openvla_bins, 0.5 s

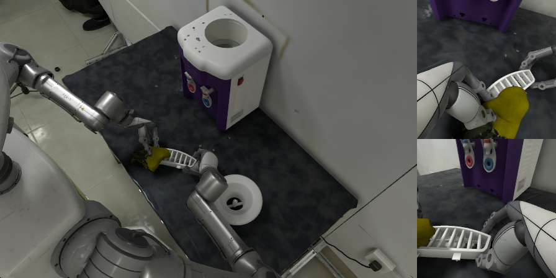R -57 91 1185, -52 21 83, 44 -76 47, 35, tips 14 24 134, 25 76 135, 7 75 135, -11 70 131. L -203 40 1182, 27 94 23, -50 34 -80, 8, tips 15 -30 136, 26 -54 136, 10 -56 138, -11 -49 130. Base. Camera 1088, 1 -52 -85

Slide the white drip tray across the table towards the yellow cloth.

128 128 128 128 128 128 49 128 128 128 128 128 128 128 128 128 128 127 128 177 135 124 128 128 128 0 128 128 129 128 128 128 128 128 128 128 131 127 128 128 128
